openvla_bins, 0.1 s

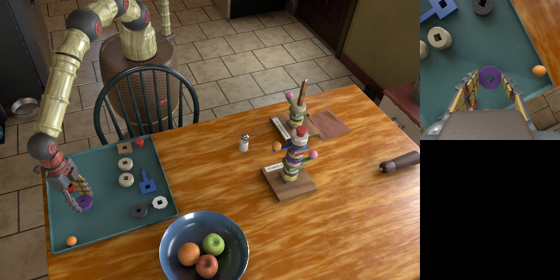R -449 209 1270, 17 69 71, -14 73 -67, 57. Base. Camera 1130, 1 -68 -73

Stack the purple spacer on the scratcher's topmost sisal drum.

135 114 119 128 129 129 92 128 128 128
